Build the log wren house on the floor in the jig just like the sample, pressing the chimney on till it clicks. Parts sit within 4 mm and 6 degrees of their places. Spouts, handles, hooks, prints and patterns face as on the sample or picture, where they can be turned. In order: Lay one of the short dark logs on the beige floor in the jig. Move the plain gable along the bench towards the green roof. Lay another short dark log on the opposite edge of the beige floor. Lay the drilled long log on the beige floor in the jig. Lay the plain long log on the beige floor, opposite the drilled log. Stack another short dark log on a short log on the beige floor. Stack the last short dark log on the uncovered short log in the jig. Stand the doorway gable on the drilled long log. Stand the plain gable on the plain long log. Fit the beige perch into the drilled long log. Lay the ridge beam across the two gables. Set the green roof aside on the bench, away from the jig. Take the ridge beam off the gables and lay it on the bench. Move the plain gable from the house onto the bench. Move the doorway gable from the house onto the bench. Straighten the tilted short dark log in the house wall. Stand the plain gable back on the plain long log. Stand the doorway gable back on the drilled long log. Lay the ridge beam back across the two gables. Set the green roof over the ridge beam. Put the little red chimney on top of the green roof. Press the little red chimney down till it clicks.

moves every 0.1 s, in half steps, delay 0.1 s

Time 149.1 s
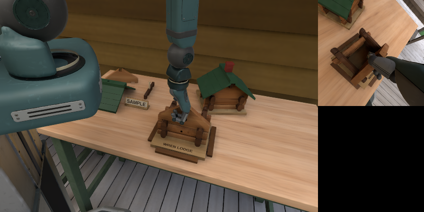C536 R511615385443580519576560475000t558588573i522558586m505558590e505468372

R500506500t492500499
R498504496500502498500t489500498
R496504492500504498500t486501497
R496502492500502500500t484502496
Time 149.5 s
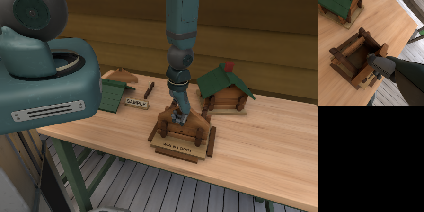C536 R511616384443580520576560474000t558586574i522557586m505558590e505469371

R496502496t481504495
hold
hold
hold
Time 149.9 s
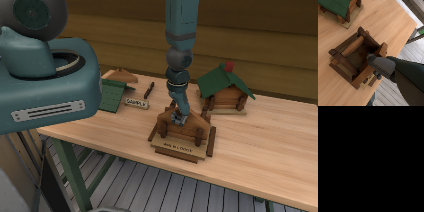C536 R510616384444580520576560474000t557586574i522557586m505558590e506469371

Rt516487512
Rt526476514
Rt527474512
Rt513486505
Rt496503500
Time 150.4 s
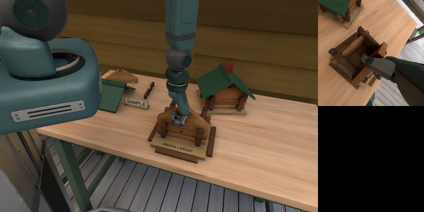C536 R510616384443580520576560474000t580566587i522557586m505558590e506469371

Rt490510498
Rt490509498
Rt494505498
hold
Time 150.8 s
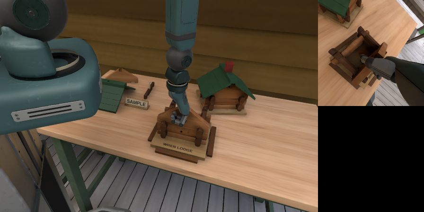C536 R510616384443580520576560474000t574571586i522557586m505558590e506469371

hold
R500492498
R500480498
R498462496
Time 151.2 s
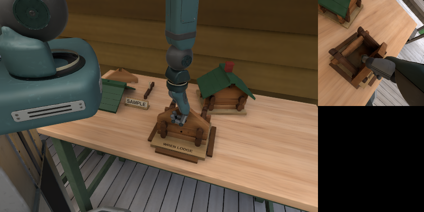C536 R510614384443580520576560474000t572573585i522557586m505558590e504468371

R498448496
R496440502
R494442510
R483456527500498502500t501501500
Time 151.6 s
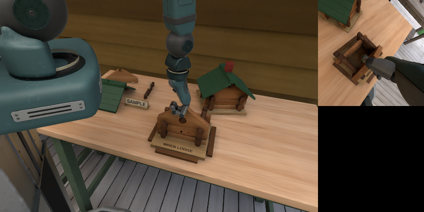C536 R510604384444580520576560474000t572573585i522557586m505558590e499460367

R470472549500494500500
R457492570500492500500t501501500
R446508584500492500500
R442516592500492500500
